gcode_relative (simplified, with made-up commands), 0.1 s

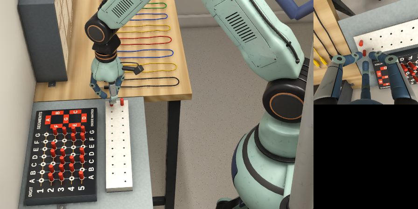R 470 -58 65, -1 0 -100, 40 92 0, 18, tips 0 -17 147, 15 9 146, -15 8 146. Base. Camera 57 838 1036, 20 -67 -72, -96 -29 1

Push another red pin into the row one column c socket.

G91 G1 X-0.4 Y-1.4 Z0.2 A0.0 B0.0 C0.0 S18.6
